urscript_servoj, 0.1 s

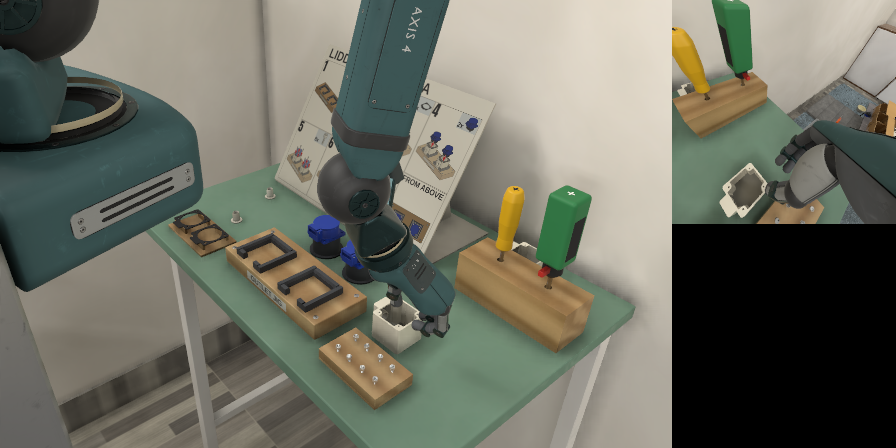R joints 37 59 134 -38 56, 370 -189 95, 33 38 -87, 12 -93 -35, 24, tips 15 28 125, 21 66 125, 4 66 125. Torso joints 838. Base. Camera -165 -472 608, 67 51 -54, 61 -79 1
servoj([0.6502, 1.0264, 2.3414, -0.6656, 0.9768])
rq_move(192)
set_thumb([0.015, 0.028, 0.125])
set_index([0.021, 0.066, 0.125])
set_middle([0.004, 0.066, 0.125])
set_torso([0.838])
set_base([0.000, 0.000, 0.0000])

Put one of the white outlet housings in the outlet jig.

servoj([0.6514, 1.0258, 2.3454, -0.6705, 0.9765])
rq_move(191)
set_thumb([0.015, 0.027, 0.125])
set_base([0.024, 0.000, 0.0252])
